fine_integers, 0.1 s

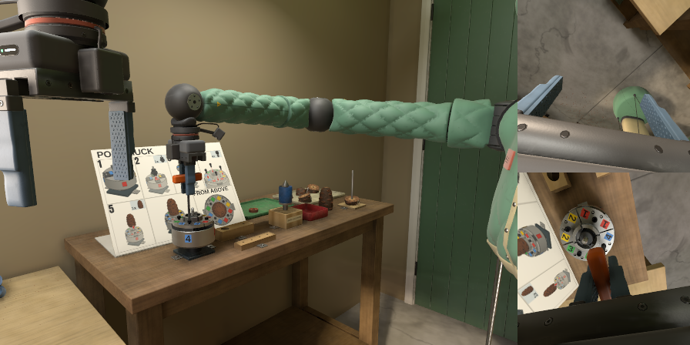R 865 78 178, 0 0 -100, -82 57 0, 15. L 705 566 295, 0 0 -100, 0 -100 0, 110. Base. Camera 447 827 350, 30 -94 -16, -95 -30 -1
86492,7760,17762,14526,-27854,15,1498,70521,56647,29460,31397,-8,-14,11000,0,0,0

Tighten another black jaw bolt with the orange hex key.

86448,7731,17799,7087,-30590,28,41,70515,56652,29454,31391,-8,-16,11000,0,3,0
